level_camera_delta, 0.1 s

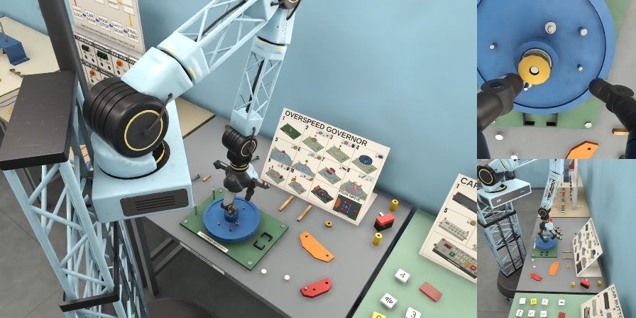R 6 1049 964, 0 100 0, 61 -1 79, 72, tips 0 -49 176, 30 125 157, 0 46 178, -30 122 159. Base. Camera 1151, 0 66 75, 100 0 0

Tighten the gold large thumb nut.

R481500503500500500499i500500500m500499500r500503497 B500500500
